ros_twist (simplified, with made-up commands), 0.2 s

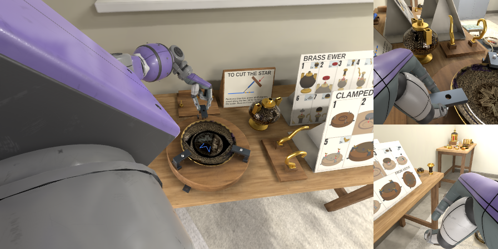R 440 -237 205, 35 50 -79, 93 -31 21, 8, tips 15 30 124, 16 63 126, 6 43 74, -10 40 66. L 414 438 119, -26 -51 -82, -89 46 0, 8, tips 15 -30 124, 15 -62 126, 6 -45 63, -10 -42 56. Base. Head 56 50. Camera 82 64 598, 36 53 -77, 83 -56 0

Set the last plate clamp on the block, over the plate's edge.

right_twist: {linear: {x: 0.000, y: 0.000, z: 0.000}, angular: {x: 0.00, y: 0.00, z: 0.00}}
right_gripper: {position: 0.009}
right_thumb: {thumb_x: 0.000, thumb_y: 0.000, thumb_z: 0.000}
right_index: {index_x: 0.000, index_y: 0.000, index_z: 0.000}
right_middle: {middle_x: 0.000, middle_y: 0.000, middle_z: 0.000}
right_ring: {ring_x: 0.000, ring_y: 0.000, ring_z: 0.000}
left_twist: {linear: {x: -0.004, y: -0.001, z: -0.012}, angular: {x: -0.09, y: 0.11, z: -0.01}}
left_gripper: {position: 0.000}
left_thumb: {thumb_x: 0.000, thumb_y: 0.000, thumb_z: 0.000}
left_index: {index_x: 0.000, index_y: 0.000, index_z: 0.000}
left_middle: {middle_x: 0.000, middle_y: 0.000, middle_z: 0.000}
left_ring: {ring_x: 0.000, ring_y: 0.000, ring_z: 0.000}
cmd_vel: {linear: {x: 0.000, y: 0.000}, angular: {z: 0.00}}
head: {pan: 0.00, tilt: 0.00}
